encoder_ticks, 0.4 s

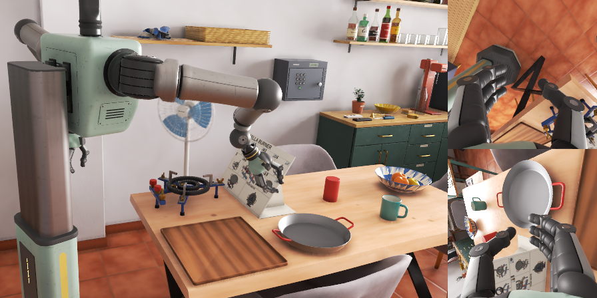R joints 84 35 -111 94 -71 -47 -8, 628 -295 217, 51 -39 -76, -75 22 -62, 22, tips 0 -20 144, 23 19 147, 0 19 147, -23 19 147. L joints -1 106 -60 142 -32 -30 -48, 172 395 183, 1 0 -100, 96 28 1, 55, tips 0 37 145, 23 -35 146, 0 -36 147, -23 -35 146. Torso joints 882. Base. Camera -552 -1164 789, 68 67 -29, 71 -70 6
3003,2446,780,3116,1245,1517,1955,22,0,-20,144,23,19,147,0,19,147,-23,19,147,2041,3251,1367,3664,1680,1708,1506,55,0,37,145,23,-35,146,0,-36,147,-23,-35,146,882,0,0,2048

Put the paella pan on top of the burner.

2883,2311,810,2870,1279,1503,2078,22,0,-20,144,23,19,147,0,19,147,-23,19,147,2041,3252,1366,3664,1681,1708,1505,55,0,37,145,23,-35,147,0,-36,147,-23,-36,147,882,0,0,2048
